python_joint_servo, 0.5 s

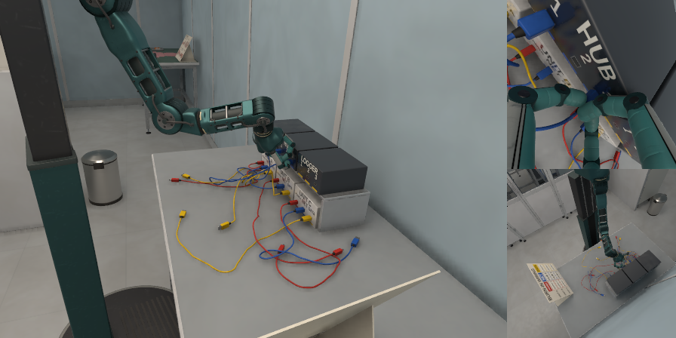R joints 38 20 85 40 -102 30, 541 -214 142, 66 -11 -74, 20 -93 32, 11, tips 0 -16 136, -7 -4 126, -15 9 136. Torso joints 797. Base. Camera -112 -1034 596, 48 77 -42, 85 -52 3
arm.servo_j([0.664, 0.349, 1.476, 0.705, -1.783, 0.523])
arm.gripper.move(0.011)
arm.move_thumb(0.000, -0.016, 0.136)
arm.move_index(-0.007, -0.004, 0.126)
arm.move_middle(-0.015, 0.009, 0.136)
torso.move(0.797)
base.move(0.000, 0.000, 0.000)

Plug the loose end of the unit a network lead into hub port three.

arm.servo_j([0.679, 0.312, 1.535, 0.711, -1.799, 0.518])
arm.gripper.move(0.003)
arm.move_thumb(0.000, -0.015, 0.136)
arm.move_index(-0.003, -0.002, 0.129)
arm.move_middle(-0.014, 0.008, 0.136)
